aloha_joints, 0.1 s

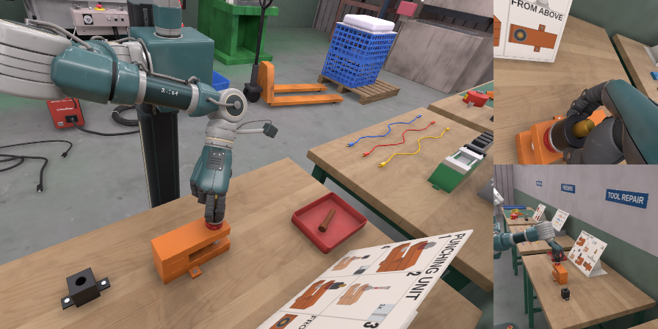R joints 113 31 -112 118 73 -95 125, 499 -86 151, 0 -2 -100, 76 -65 1, 34, tips 9 21 124, 24 70 125, 7 72 125, -10 43 56, -22 42 51. Torso joints 645. Base. Camera 832 -311 593, -60 52 -61, 57 81 14
[1.976, 0.538, -1.956, 2.055, 1.266, -1.650, 2.176, 0.36, 0.009, 0.021, 0.124, 0.024, 0.070, 0.125, 0.007, 0.072, 0.125, -0.010, 0.043, 0.056, -0.022, 0.042, 0.051, 0.645, 0.000, 0.000, 0.000]

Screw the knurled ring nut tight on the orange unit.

[1.974, 0.533, -1.955, 2.046, 1.271, -1.652, 2.182, 0.20, 0.019, 0.038, 0.120, 0.022, 0.062, 0.123, 0.006, 0.063, 0.123, -0.010, 0.043, 0.056, -0.021, 0.042, 0.051, 0.645, 0.000, 0.000, 0.001]
